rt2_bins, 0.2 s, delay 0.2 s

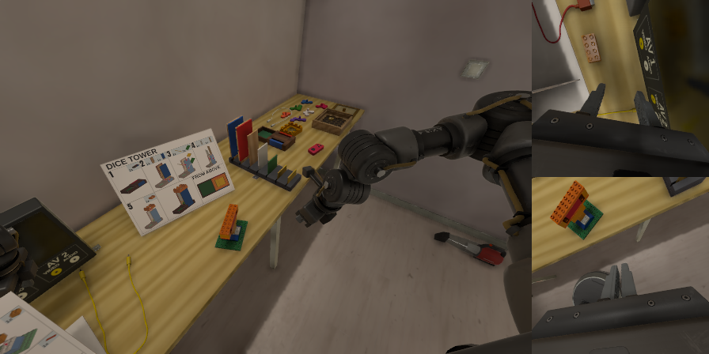R 478 -184 202, 35 24 -91, 55 -83 -1, 6. L 428 565 120, -8 27 -96, 96 28 0, 52. Base. Camera 132 -15 700, 73 -13 -67, -18 -98 0

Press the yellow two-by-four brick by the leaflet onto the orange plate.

0 128 128 128 128 128 128 236 100 140 115 124 127 153 134 128 128 128
